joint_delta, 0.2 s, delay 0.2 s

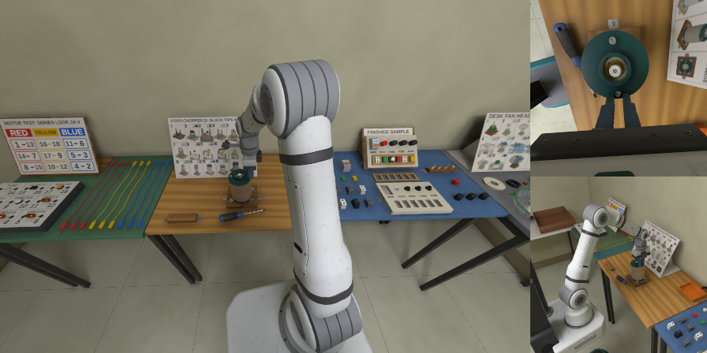R joints -8 26 105 0 49 -72, 569 70 156, 0 0 -100, 98 -18 0, 13. Torso joints 477. Base. Camera 2 133 710, 69 -15 -71, -21 -98 0

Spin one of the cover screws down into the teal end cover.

R481502495500504519500 B500500500
